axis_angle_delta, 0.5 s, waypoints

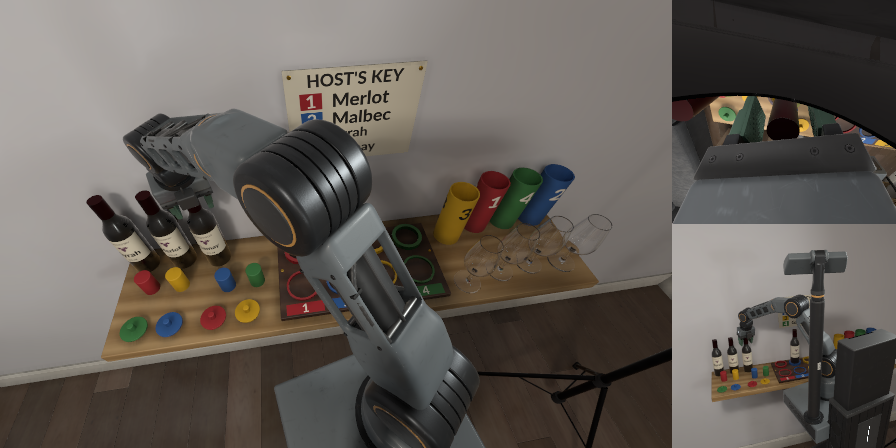R 545 259 203, 25 3 -97, 14 -99 0, 54. Base. Camera 11 139 686, 59 -23 -77, -36 -93 0

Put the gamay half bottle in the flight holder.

position: 0.0 -0.1 0.0; gripper: 0.1
base: 0.0 0.0 0.0
